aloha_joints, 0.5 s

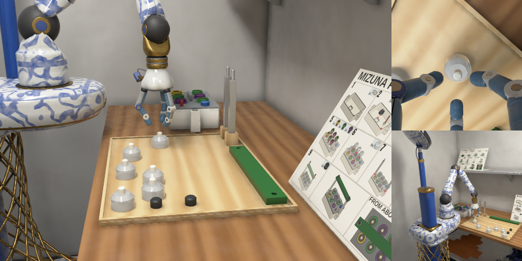R joints -18 36 -42 131 51 31 -72, 384 -115 87, 1 0 -100, 99 12 1, 39, tips 0 -28 146, 24 14 146, -24 14 146. Torso joints 586. Base. Camera 315 -1283 394, 14 95 -28, 99 -15 0
[-0.306, 0.625, -0.739, 2.282, 0.883, 0.535, -1.253, 0.28, 0.000, -0.028, 0.146, 0.024, 0.014, 0.146, -0.024, 0.014, 0.146, 0.586, 0.000, 0.000, 0.000]

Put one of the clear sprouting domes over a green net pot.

[-0.227, 0.689, -0.639, 2.279, 1.014, 0.464, -1.376, 0.22, 0.000, -0.022, 0.146, 0.018, 0.011, 0.145, -0.018, 0.010, 0.145, 0.585, 0.000, 0.000, 0.000]
